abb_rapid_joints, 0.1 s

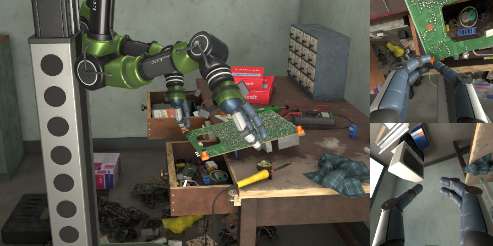R joints 33 -17 127 -31 -69 -94, 404 -465 225, 55 -15 -82, 26 96 0, 34, tips 0 -26 145, 12 25 146, -12 25 146. L joints -26 -33 116 32 -68 91, 261 101 53, 21 9 -97, -20 -97 -13, 2, tips 0 10 144, 12 -9 146, -12 -8 146. Torso joints 714. Base. Camera 198 -1480 637, 4 94 -34, 100 -4 -1
T_ROB_R: MoveAbsJ [32.9,-16.9,127.1,-31.1,-69.1,-94.4], vmax, fine, tool0;
T_ROB_R: g_MoveTo 34.0;
T_ROB_R: Set_thumb [0.0,-26.3,145.4];
T_ROB_R: Set_index [11.5,24.7,146.3];
T_ROB_R: Set_middle [-11.5,25.0,146.2];
T_ROB_L: MoveAbsJ [-25.7,-32.8,115.7,31.6,-68.1,91.4], vmax, fine, tool0;
T_ROB_L: g_MoveTo 2.1;
T_ROB_L: Set_thumb [0.0,10.3,144.4];
T_ROB_L: Set_index [11.5,-9.3,146.2];
T_ROB_L: Set_middle [-11.5,-8.4,145.8];
Set_torso [713.7];
Set_base [0.0,0.0,0.0];

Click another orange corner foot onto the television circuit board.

T_ROB_R: Set_thumb [0.0,-26.1,145.3];
T_ROB_R: Set_index [11.5,24.8,146.3];
T_ROB_R: Set_middle [-11.5,25.1,146.1];
T_ROB_L: MoveAbsJ [-28.7,-32.4,114.5,28.9,-66.0,93.3], vmax, fine, tool0;
T_ROB_L: g_MoveTo 0.0;
T_ROB_L: Set_thumb [0.0,1.1,140.8];
T_ROB_L: Set_index [11.5,0.0,142.2];
T_ROB_L: Set_middle [-11.5,-0.1,141.9];
Set_base [0.1,0.0,0.0];
